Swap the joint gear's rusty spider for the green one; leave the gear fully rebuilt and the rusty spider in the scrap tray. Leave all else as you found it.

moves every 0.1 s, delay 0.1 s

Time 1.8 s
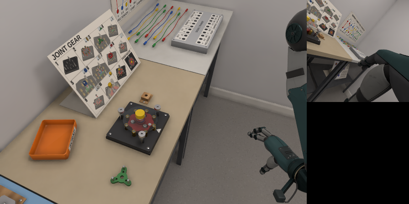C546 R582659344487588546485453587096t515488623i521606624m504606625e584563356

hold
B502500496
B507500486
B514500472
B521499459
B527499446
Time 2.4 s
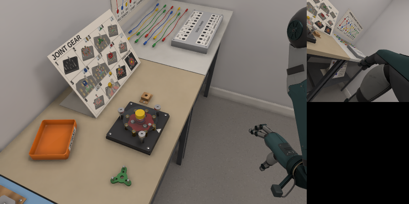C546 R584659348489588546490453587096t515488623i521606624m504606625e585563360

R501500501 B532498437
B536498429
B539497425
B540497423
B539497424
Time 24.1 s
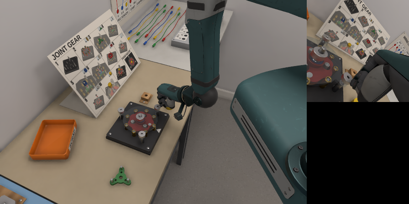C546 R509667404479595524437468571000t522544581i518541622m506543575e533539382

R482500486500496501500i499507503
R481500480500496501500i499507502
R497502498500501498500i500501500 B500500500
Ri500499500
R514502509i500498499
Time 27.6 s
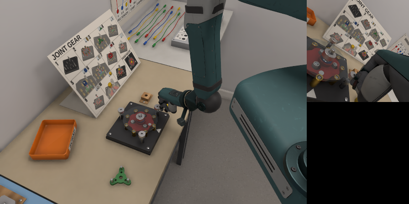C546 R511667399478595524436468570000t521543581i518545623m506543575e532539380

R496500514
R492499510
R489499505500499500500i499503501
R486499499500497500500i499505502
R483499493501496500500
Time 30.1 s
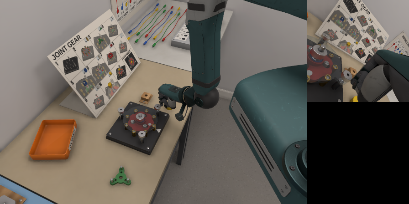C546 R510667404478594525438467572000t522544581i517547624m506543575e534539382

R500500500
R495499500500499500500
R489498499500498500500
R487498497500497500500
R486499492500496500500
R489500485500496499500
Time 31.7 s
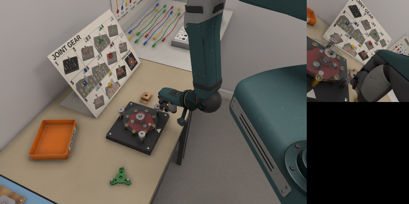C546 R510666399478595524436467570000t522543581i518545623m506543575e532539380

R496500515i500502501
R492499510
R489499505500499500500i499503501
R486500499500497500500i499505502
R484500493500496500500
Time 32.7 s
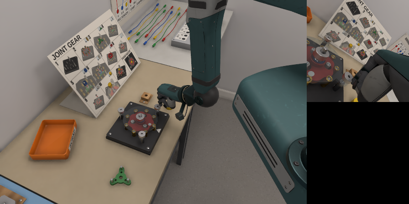C546 R510666403479595524435468569000t522544581i517548624m506543575e533538381

R492501499500500500500i499507502
R501501499i501494499
R506500500i501492498
R505499502i501491498
R503498502500501499500i501491498
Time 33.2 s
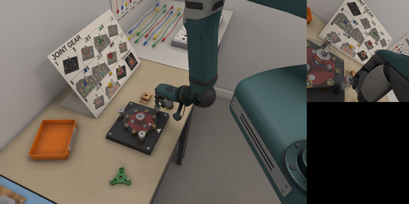C546 R508666403479595524436468569000t522544581i516557627m506543575e532538381

R501493501i501492498
R501485500i501495499
R505486500500501501500i501495498
R511496501499503501500
R512508501499503501500i499500500
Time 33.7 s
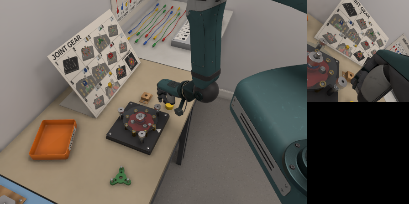C546 R510662404480595524437468571000t522544581i517547624m506543575e534533382

R507515501i500501501
R502514500
R501508499500500500500
R500502500
hold
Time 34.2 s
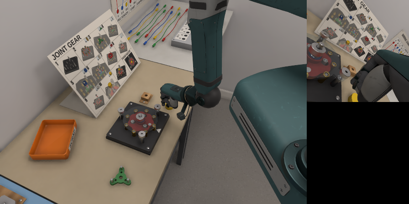C546 R512667404480595524439468573000t522544581i518547624m506543575e535539383

hold
hold
R491498499500498500500
R482497497501496501500
R481498495501496501500
R485500491500496500500
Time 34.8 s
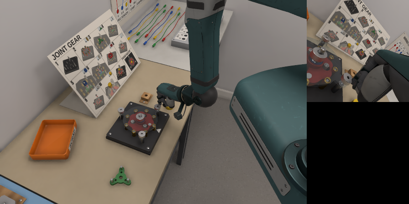C546 R508666404478594525437467570000t522544581i517550625m506543575e533538382

R489500485499496500500
R494500481500496500500
R500500481500497500500i501494498
R505500484499498500500i501490497
R509500487
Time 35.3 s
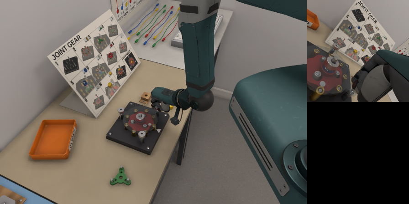C546 R504666397477594523433467566000t522544581i517551625m506543575e529538378

R511500493500500500500
R512501502500502500500i500501500
R512501509500504500500i500502501
R511500514500504500500i500502501
R509500516500504500500
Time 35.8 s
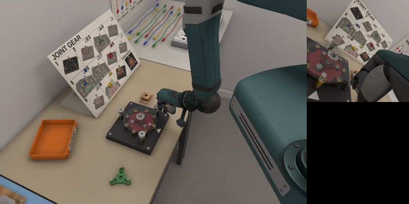C546 R509666397478595524435467569000t522544581i518546624m506543575e531539379

R502500516500503500500i499502501
R496500515i499504501
R491499510
R488499504500499500500i499503501
R486499498500497500500
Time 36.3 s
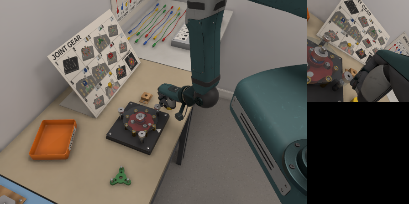C546 R510666403479595524437468571000t521543581i518543623m506543575e533538382

R483499494500496500500i499505502
R481500487500496501500i499506502
R481500481500496501500i499507502
R494501498500500499500i499507502 B500500500
R494501497 B500500500
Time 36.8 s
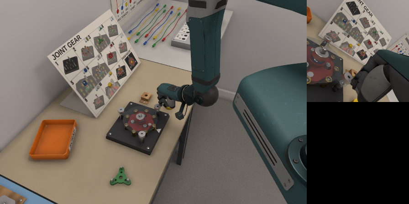C546 R509666403479595524435469569000t521543581i518545624m506543575e532538381

Ri499507502
Ri499508502
hold
R494500499i499508502
R495498500501500500500
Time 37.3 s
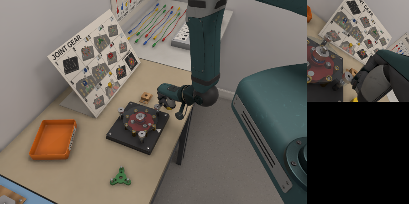C546 R510666403480595523435469570000t522543581i517546624m506543575e533537381

R496494501i498509503
R496487501500501501500
R499488500
R505497501500502502500i500498500
R507506503500503503500i501495499
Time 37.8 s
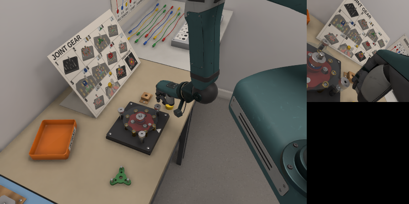C546 R509662403480595524436468570000t522544581i516555626m506543575e533534381

R504512502i501494498
R500511500i501496499
R500506499
R500501500i500499500
hold
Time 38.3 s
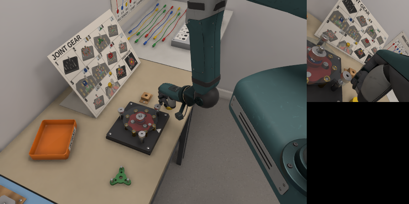C546 R510666404478594525439467572000t522544581i517548625m506543575e534539383

R499500499
R497500499500499500500
R492500499500498499500
R488500497500497499500
R486500494500496500500
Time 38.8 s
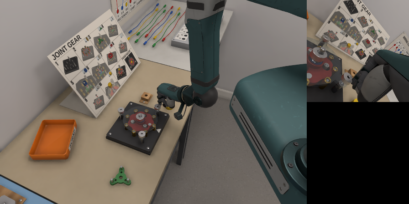C546 R509666404478595524437467571000t522544581i517549625m506543575e533538382

R487500488500496500500
R491500483500496500500i501495499
R497500482500496500500
R503500483
R507500485500498500500i501492498
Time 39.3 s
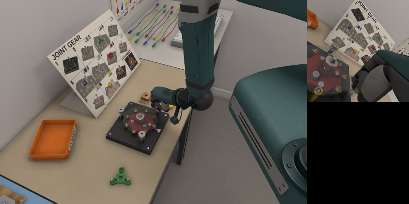C546 R503666398477594523433467566000t522544581i517553626m506543575e530538378

R510500489i501492497
R510500496500501500500i500498499
R512500505499503500500i500502501
R512500512499504500500
R510500515500505500500
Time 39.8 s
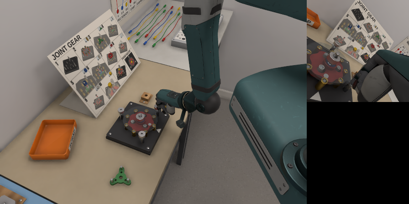C546 R509666396477595523434467568000t522544581i518547624m506543575e530539379

R506500516500504500500
R499500516i499503501
R493499514i499505502
R489499509i498506502
R486499503500498500500i498507502
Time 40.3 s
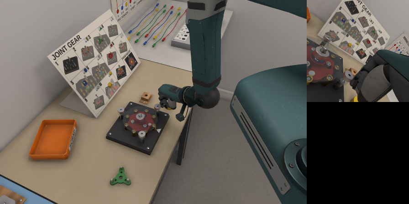C546 R510666403479595524437468571000t522544581i518543623m506543575e533538382

R484499497501497500500
R482500491501496501500i499506502
R496501498500500499500 B500500500
R495501498500500499500i498507502 B500500501
hold
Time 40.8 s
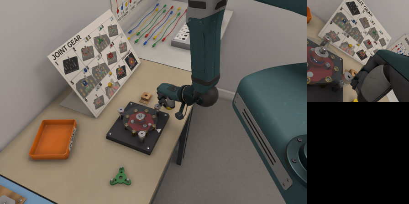C546 R509666404479595524435468569000t521543581i518544623m506543575e533538381

R495501498500500500500i498508503
Ri498508502
Ri498508502
R496500500500500500500
R502497502500501500500
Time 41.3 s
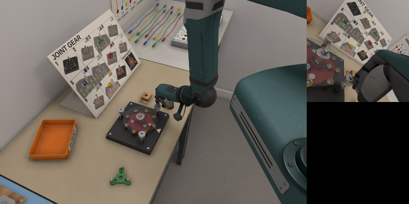C546 R507666403479595524435468569000t522544581i516556627m506543575e532538381

R506491504i500497499
R504486503500501500500i500497499
R502489501500501501500i501495499
R504498500500502502500i501495499
R506507500499502502500i501497499
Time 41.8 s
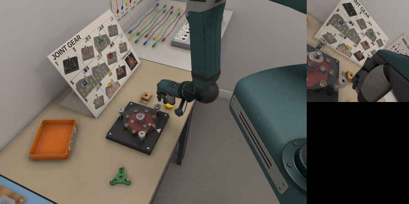C546 R509662404479595525437467571000t522544581i517552626m506543575e534534382

R503513501i500497499
R500511500
R500506499i500498499
Ri500499500
R500500500
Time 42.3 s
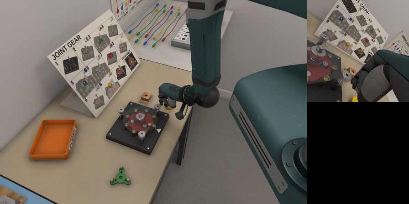C546 R511666404478594524439467572000t522544581i517547624m506543575e534538383

hold
R496500499500499500500
R490499498500497499500
R487499497500496499500
R487499493500496500500
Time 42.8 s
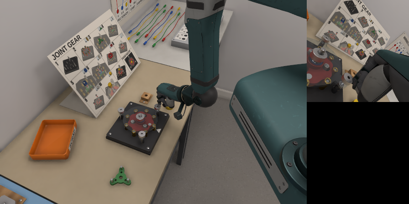C546 R508666404479595524437468571000t522544581i517549625m506543575e533538382

R486499488500496500500
R489500482500496500500
R497500481500496500500i501494498
R504500483i501493498
R508500487i501493498
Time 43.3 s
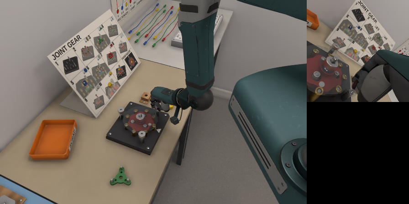C546 R503666398477594523432467566000t522544581i516554626m506543575e529538378

R510500491i501492498
R512500498500502500500i501495498
R513501506500503500500i500499500
R512501513500504500500
R509500516500504500500i500502501
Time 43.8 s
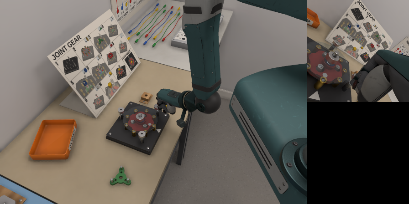C546 R509666396478595524434467568000t522544581i518545624m506543575e530539379

R504500516500504500500i500502501
R498500515
R498499512500502500500i499504501
R502499509500502500500
R504500505
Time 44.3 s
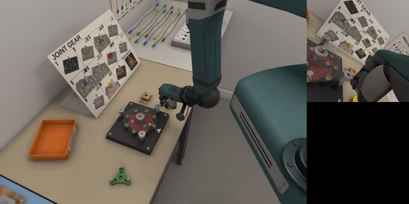C546 R511666403479595524438468571000t521543581i518545624m506543575e534538382

R504500502i500502501
hold
hold
R500499500
R500492500
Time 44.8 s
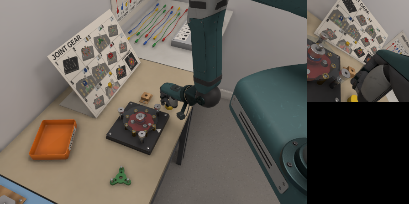C546 R512666404479595525438468572000t522544581i518547624m506543575e535538383

R499484500
R493480499500499500500
R485480499500497500500
R471484498500494500500
R458490497500492500500
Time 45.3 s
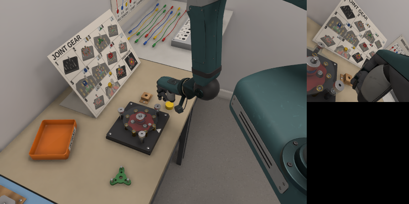C546 R507658404478595524436468570000t522544581i518547624m506543575e534530381

R452496496500492500500
R451500495499492500500
R452505495500493500500
R455510496500493500500
R468516497500495500500
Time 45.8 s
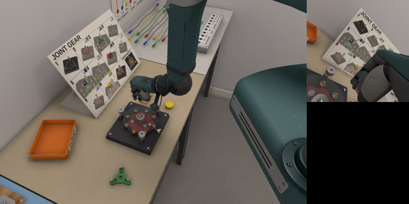C546 R483658403476595521427468560000t522544581i518547624m506543575e526528373

R482520497
R493520498
R497517498
R492510496500498501500
R484503494500497500500
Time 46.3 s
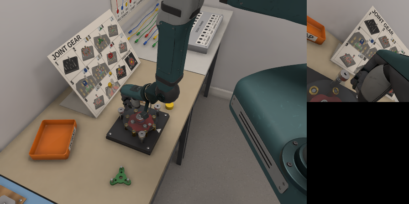C546 R475667402475595520425468558000t522544581i518547624m506543575e522538370

R484500492500497500500
R487499488500497500500
R493500483500497500500i500496499
R499500481500497500500i500495499
R504500482500497500500i501492497
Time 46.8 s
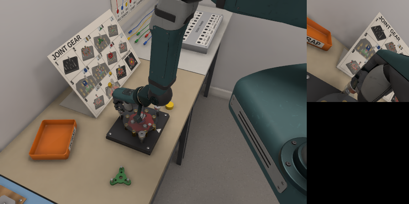C546 R468667397473595518422467553000t522544581i516555626m506543575e520540367

R508500485i502490497
R512500490
R513499496500501500500
R511500504500502500500i500501500
R510500511500503500500
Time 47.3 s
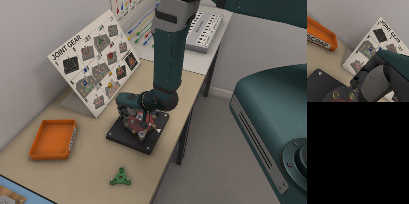C546 R473667392473595518421467552000t522544581i518545623m506543575e519539365

R508500516500504500500
R505500517500504500500
R499500516
R493500513
R489500507i499504501
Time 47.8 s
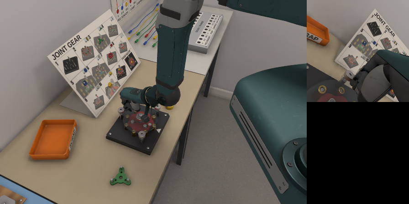C546 R475667399474595519424468556000t521543581i518543623m506543575e521539369

R487500502500499500500
R486499496500498500500i499506502
R485499490500497500500
R485500483500496501500i498507503
R485500477500496501500i498508503
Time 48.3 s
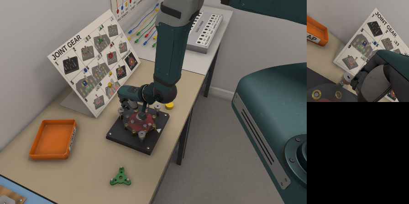C546 R473667401475595519423468555000t521543581i518543623m506543575e521539369

R495501496501500499500i498508503 B500500500
R495501496i498510503
R494501497500500500500
hold
Ri500496499
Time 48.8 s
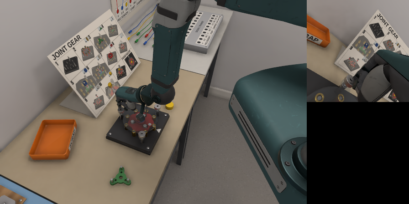C546 R471667400475595519422468555000t522544581i516558627m506543575e521539368

R503500500i501494499
R502500501i501493498
R502498502500501500500i501492498
R502494503
R502486501i500496499
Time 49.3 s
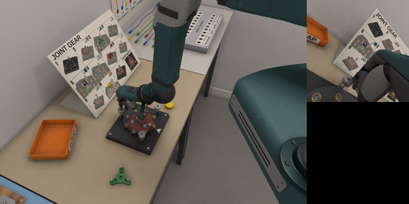C546 R472667401475595520423468556000t522544581i516552626m506543575e521539369

R502483500i501495499
R508492501499502501500i500498499
R513504503499503501500
R511514503500502501500
R504515502i500499500
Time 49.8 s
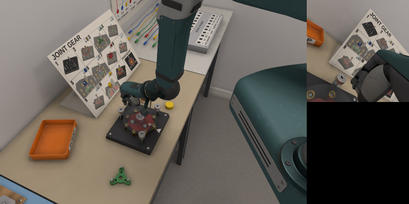C546 R476664402475595519425468558000t522544581i517548624m506543575e523535370

R501510500i500498500
Ri500499500
Ri500501500
hold
R497500499
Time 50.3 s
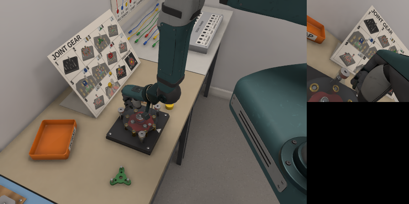C546 R477667402474595520425467558000t522544581i517546624m506543575e523539371

R488500497499498500500i500502501
R482500493499497500500i500502501
R484499491500497500500
R487499487500496500500i500501500
R493500482500496500500i500496499
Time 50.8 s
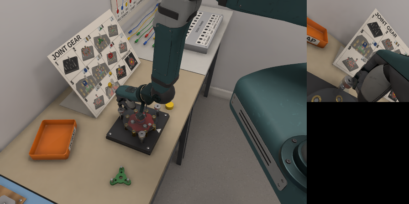C546 R470667400473595519423468556000t522544581i517553626m506543575e521539369

R499500479500497500500
R505501481500497500500i501494498
R509500486i502490497
R512500491i502490497
R512500497499501500500
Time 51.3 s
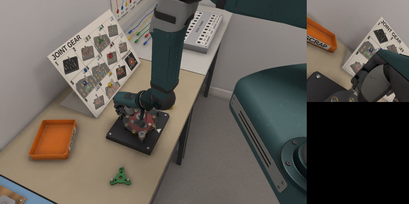C546 R471667392473595518421467552000t522544581i517548624m506543575e519539365

R511500505499502500500i500501500
R509500512500503500500
R508500517500503500500
R505500518500503500500i499502501
R498500516500502500500i499502501
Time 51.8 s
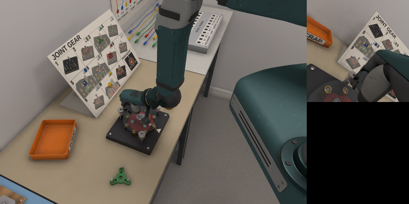C546 R476667397474595519424468556000t522543581i518545623m506543575e521539368

R492500512500501500500i499504501
R489500506i499503501
R487499501500499500500i499505502
R486499495500498500500i499508503
R484499489501497500500i498508503
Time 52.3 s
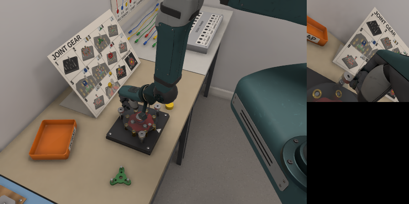C546 R474667401475595518424469557000t521543581i519538621m506543575e522539369

R483499483501496501500i498512505
R484499478500496501500i497514506
R490499483i496520509
R504502491500499500500
R514500497i500502500
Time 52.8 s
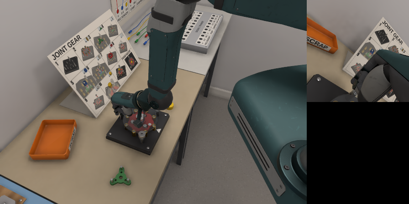C546 R468667392473595517421468552000t522544581i517551625m506543575e519539365

R514499499500501501500i501497499
R511500505500503500500i501496499
R509500513500504500500i500496499
R508500518500504500500i500499500
R504499517500503500500
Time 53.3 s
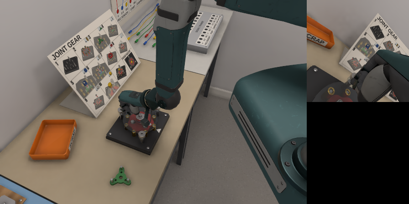C546 R475667395473595518423468555000t522544581i518546624m506543575e520538367

R497500514
R491500511500501500500
R489500507500500500500i499504501
R487500501500499500500
R487500494500498500500
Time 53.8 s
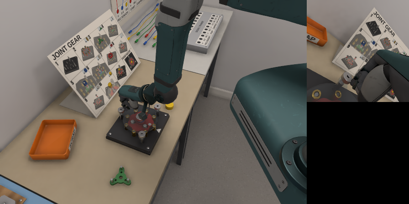C546 R473667401474595519424468557000t522543581i518544623m506543575e522539369

R487500487500497500500i499504502
R492501481500496500500i499503501
R499501479500497500500i500498500
R505500482500497500500i501494498
R508500487i501491498
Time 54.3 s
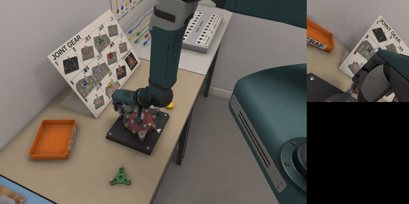C546 R469666394473595518421467553000t522544581i516557627m506543575e519539366

R511501491i502489497
R513501496499501500500i501492498
R512500504500502500500i500497499
R509500512500503500500i500501500
R507500516500504500500
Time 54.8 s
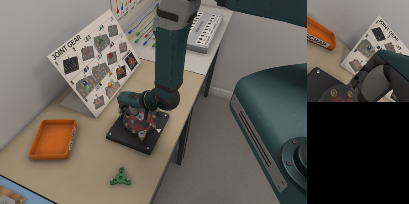C546 R474667393473595518422467553000t522544581i517546624m506543575e519538366

R504500517500504500500
R498499516i500502501
R493499513
R489500507i499502501
R487500501500499500500i499504502
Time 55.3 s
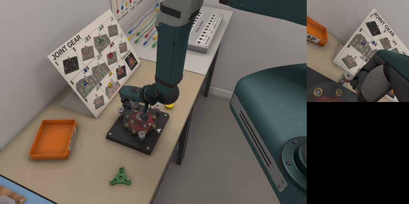C546 R474666401474595519424468557000t521543581i518543623m506543575e522539369

R487500494500498500500i499506502
R486500488500497500500i499507503
R488501480500496500500i499505502
R497501477500496499500
R505500481i501495499
